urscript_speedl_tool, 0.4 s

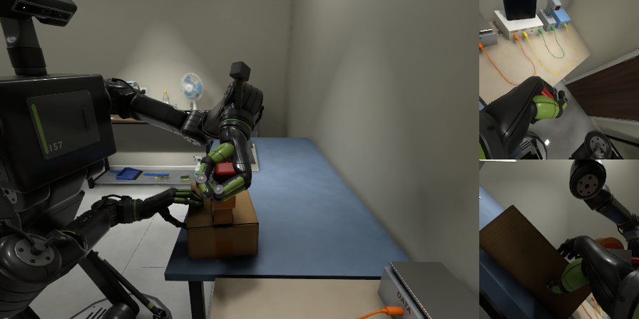R -140 416 623, 78 62 9, 57 -76 32, 67, tips 15 6 124, 21 89 125, 4 87 125, -12 88 121, -27 90 109. L -69 195 337, -75 42 -52, -67 -49 56, 0, tips 35 -63 103, 20 -36 73, 5 -34 73, -9 -30 70, -21 -28 69. Base. Camera 498, 0 37 93, 100 0 0

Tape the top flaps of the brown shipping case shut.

speedl(in_tool([-0.001, 0.000, 0.000, 0.00, 0.00, 0.00]), a=5) # right
rq_move(117) # right
set_thumb([0.000, 0.000, 0.000]) # right
set_index([0.000, -0.003, -0.001]) # right
set_middle([0.000, 0.000, 0.000]) # right
set_ring([0.000, 0.000, 0.000]) # right
set_little([0.000, 0.000, 0.000]) # right
speedl(in_tool([0.023, -0.053, 0.039, -0.01, -0.08, -0.11]), a=5) # left
rq_move(255) # left
set_thumb([0.000, 0.000, 0.000]) # left
set_index([0.000, 0.000, 0.000]) # left
set_middle([0.000, 0.000, 0.000]) # left
set_ring([0.000, 0.000, 0.000]) # left
set_little([0.000, 0.000, 0.000]) # left
set_base([0.000, 0.000, 0.000])
